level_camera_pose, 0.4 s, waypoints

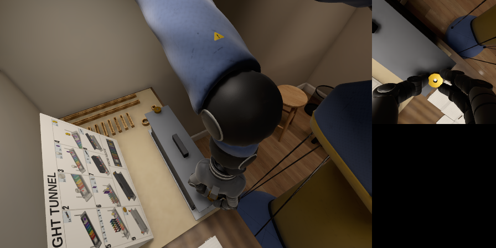R 78 505 149, 0 100 0, 91 0 -40, 18, tips 0 -21 176, 15 20 178, -15 19 178. Base. Camera 663, 1 78 62, 100 -1 0
R519626287500600500591500460018t500500500i500500500m500500500 B500500500

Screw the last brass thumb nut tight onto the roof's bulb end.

R520626288500600500538500407003t500517493i500487495m500486495
